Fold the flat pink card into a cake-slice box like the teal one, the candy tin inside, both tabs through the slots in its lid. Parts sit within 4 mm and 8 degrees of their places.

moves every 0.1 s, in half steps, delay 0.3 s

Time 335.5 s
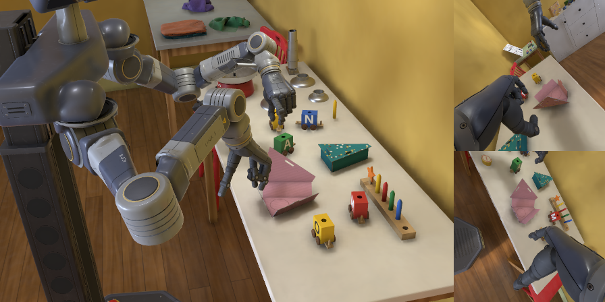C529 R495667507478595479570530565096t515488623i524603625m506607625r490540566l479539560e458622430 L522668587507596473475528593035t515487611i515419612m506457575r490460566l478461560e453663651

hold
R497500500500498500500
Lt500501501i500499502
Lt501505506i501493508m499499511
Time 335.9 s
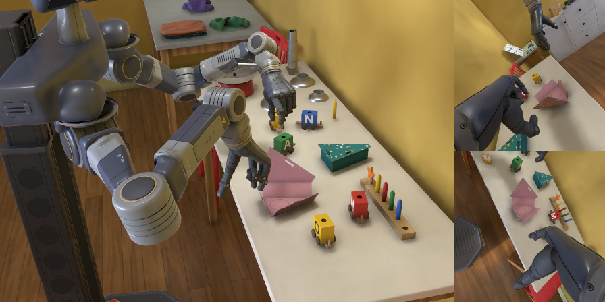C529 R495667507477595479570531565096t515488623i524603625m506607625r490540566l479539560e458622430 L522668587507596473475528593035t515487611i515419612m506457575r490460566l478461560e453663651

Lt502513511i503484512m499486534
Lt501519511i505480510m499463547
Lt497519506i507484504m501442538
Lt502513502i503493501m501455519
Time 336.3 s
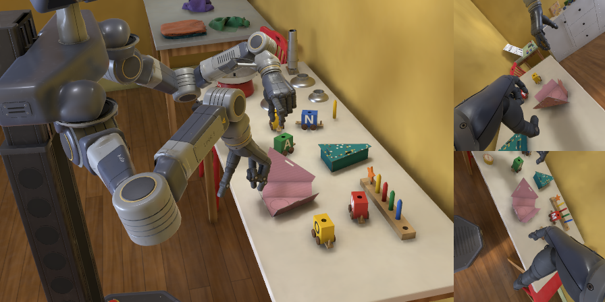C529 R495667507477595479569531565096t515488623i524603625m506607625r490540566l479539560e458622430 L522668587507596473475528593040t516490615i515414617m506457580r490460566l478461560e453663651

Lt500505500i504497500m501473502
Lt500502500m501488499
hold
Rt505503501i500505498
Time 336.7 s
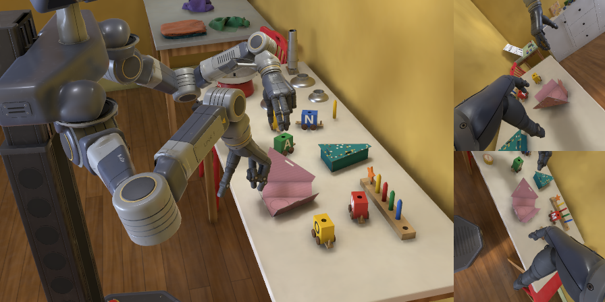C529 R495667507477595479569531565096t515488623i524603625m506607625r490540566l479539560e458622430 L522668587507596473475528593096t516512623i522395624m506403626r490460566l478461560e453663651

Rt534524502i501512495m500507499r500499505l500500501
Rt557554489i502527485m499522495r498509535l500500514
Rt554581469i503535476m499535487r494551554l493523540
Rt518590453i502529477m498536481r492596532l483565537
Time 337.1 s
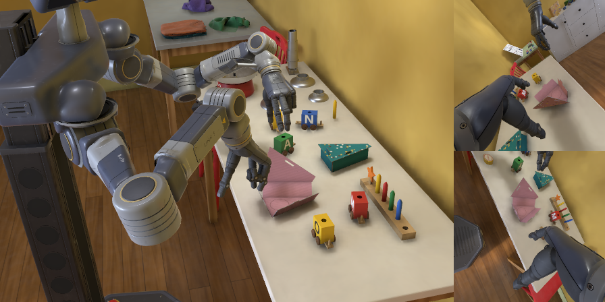C529 R495667507477595479569531565096t518489624i524604625m506607625r490540566l479539560e458622430 L522668587507596473475528593096t515512623i524395625m507394625r490460566l478461560e453663651

Rt488568460m499524483r493596498l481578514
Rm499512489r498560477l485559490
Rt488512492i500501498m500505495l496524486
Rt492505498i500501498r501505494l500508493
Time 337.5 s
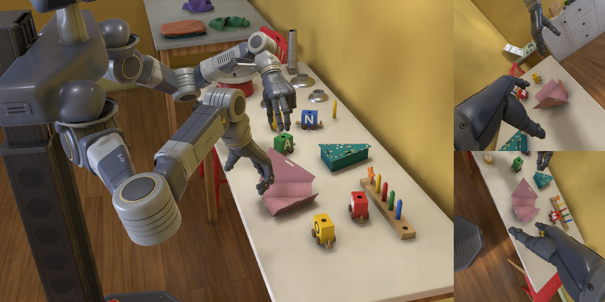C529 R495667507477595479569531565049t578579588i526640601m505646610r483607621l468577605e458622430 L522668587507596473475528593096t515512623i524395625m507394625r490460566l478461560e453663651

Ri500500499l501505495
Rt496502500i500501499 L496498502t500491502i500505501m500505501
Rm500500499l500503497 L490500512502496501500t500483502i500513501m500513501
L478500526506492502500t500484501m500512500
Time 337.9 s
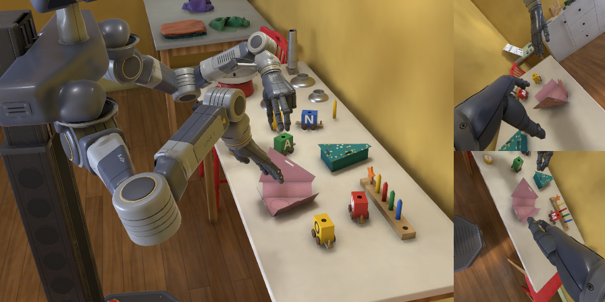C529 R495667507477595479569531565031t558602575i526643597m505654602r482644598l460619589e458622430 L522668587507596473475528593096t515512623i524395625m507394625r490460566l478461560e453663651

Rm500500499 L461500545510486504500t500489500m500511500
L449502562512482505500t500493500i500507499m500511500e445504530
Rm500500501 L441502571512480508500t500495500i500503500m500505500e436502532
L437502576515478507500i500504500m500505500
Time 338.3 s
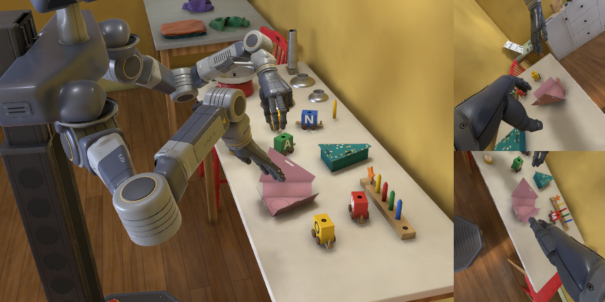C529 R495667507477595479569531565030t556604575i527644597m505653602r483645597l460622585e458622430 L519668591507597476470525592075t515496625i524408626m507406626r490460566l478461560e450664652

L436504577516476509500t500501500i500499500m500500499
L437504576513476509500t500492500i500504500m500505499r500500499l501500499
Rm500501499 L441508571515478507500t500499500i500502500m500502500r500500501l501500500
L447516565515482507500t500493500i500503500m500504500r500500499l500500499e440502509
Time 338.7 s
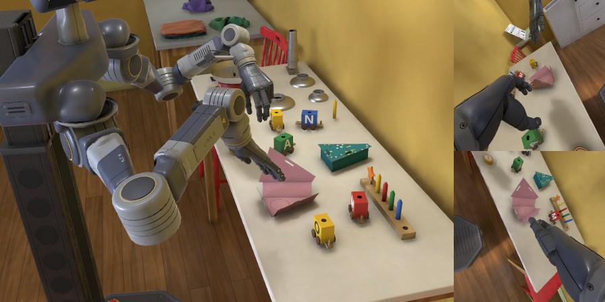C529 R495667507477595479569531565030t556604575i527644597m505654602r483645597l460623585e458622430 L504669610505599489452512587063t515491625i524412626m507414626r490460566l478461560e432665659

Rm500501498 L460536550510486506500t500503500m500499501r500500501l500501500e446514495
L474558530506490505500m500499500l500501500e455530479
L488574514l501500500e464540469
Rm500501498 L496582505e469542463
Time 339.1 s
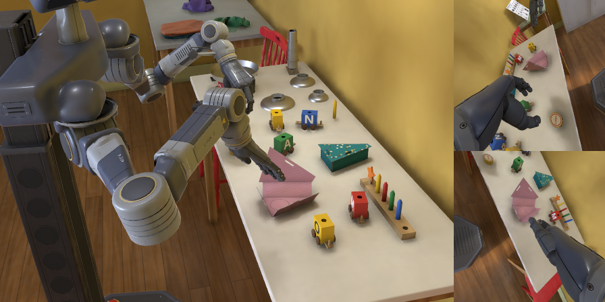C529 R495667507477595479569531565031t556604575i527644597m505655601r483645597l460623585e458622430 L494672623501600498440502580056t515487625i524415626m507417625r490460566l479461559e422667660

Rm500501498 L498580499l500499500e473540461
Rm500502497 L498572499501500498500e479534463
L498554499
Rm500503496 L498534499
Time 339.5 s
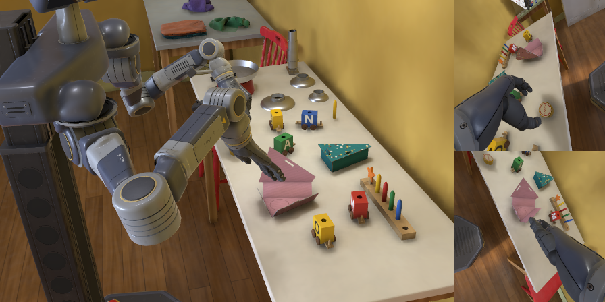C529 R495667507477595479569531565029t556604575i527644597m505652605r483645597l460623585e458622430 L491689626499600500438500578060t515490625i524415626m507416625r490460566l479461559e413675654

L498516499
hold
hold
hold
